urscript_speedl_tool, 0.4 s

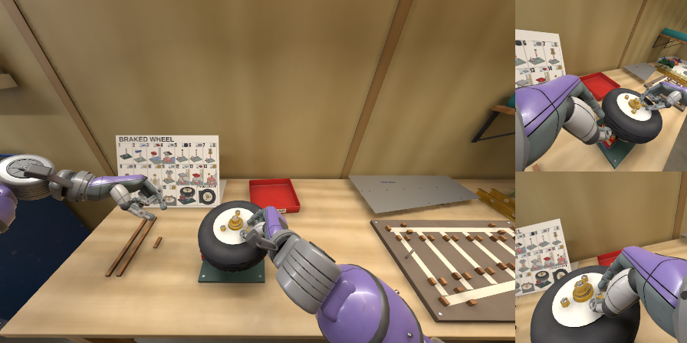R -24 367 283, -64 69 34, 38 -9 92, 11, tips 17 29 124, 15 65 125, 6 44 74, -10 40 66. L -247 313 290, 67 67 -32, -43 0 -90, 9, tips 15 -30 125, 15 -64 125, 6 -44 74, -10 -40 66. Base. Head 0 34. Camera 1359, 0 56 83, 100 0 0

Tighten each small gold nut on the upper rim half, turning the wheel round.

speedl(in_tool([-0.004, -0.001, 0.001, 0.00, 0.00, 0.00]), a=5) # right
rq_move(222) # right
set_thumb([-0.007, -0.001, 0.002]) # right
set_index([0.000, 0.000, 0.000]) # right
set_middle([0.000, 0.000, 0.000]) # right
set_ring([0.000, 0.000, 0.000]) # right
speedl(in_tool([0.000, 0.000, 0.000, 0.00, 0.00, 0.00]), a=5) # left
rq_move(231) # left
set_thumb([0.000, 0.000, 0.000]) # left
set_index([0.000, 0.000, 0.000]) # left
set_middle([0.000, 0.000, 0.000]) # left
set_ring([0.000, 0.000, 0.000]) # left
set_base([0.000, 0.000, 0.000])
set_head([0.00, 0.00])
